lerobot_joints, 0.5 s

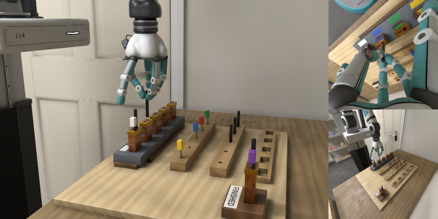R joints -16 22 133 0 25 8, 422 102 165, 0 0 -100, 99 15 0, 2, tips 0 -8 147, 98 -32 141, 5 8 146, -6 8 147, -89 -29 145. Torso joints 809. Base. Camera 853 -639 343, -44 86 -25, 89 46 -1
{"j1.pos": -15.7, "j2.pos": 22.3, "j3.pos": 132.8, "j4.pos": -0.3, "j5.pos": 24.9, "j6.pos": 7.5, "grip.pos": 1, "thumb_x.pos": 0.0, "thumb_y.pos": -8.3, "thumb_z.pos": 146.5, "index_x.pos": 98.4, "index_y.pos": -32.2, "index_z.pos": 141.0, "middle_x.pos": 5.4, "middle_y.pos": 7.5, "middle_z.pos": 146.4, "ring_x.pos": -6.1, "ring_y.pos": 7.8, "ring_z.pos": 147.4, "little_x.pos": -89.5, "little_y.pos": -29.2, "little_z.pos": 144.7, "t1.pos": 808.6, "forward.pos": 0.0, "left.pos": 0.0, "turn_left.pos": 0.0}

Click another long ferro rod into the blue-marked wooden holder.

{"j1.pos": -16.8, "j2.pos": 23.1, "j3.pos": 133.1, "j4.pos": -4.8, "j5.pos": 23.6, "j6.pos": 12.8, "grip.pos": 0, "thumb_x.pos": 0.0, "thumb_y.pos": 9.1, "thumb_z.pos": 135.3, "index_x.pos": 100.4, "index_y.pos": -32.6, "index_z.pos": 140.0, "middle_x.pos": -3.5, "middle_y.pos": -5.3, "middle_z.pos": 137.2, "ring_x.pos": 4.2, "ring_y.pos": -8.0, "ring_z.pos": 136.1, "little_x.pos": -90.2, "little_y.pos": -29.3, "little_z.pos": 144.7, "t1.pos": 808.6, "forward.pos": 0.0, "left.pos": 0.0, "turn_left.pos": 0.0}
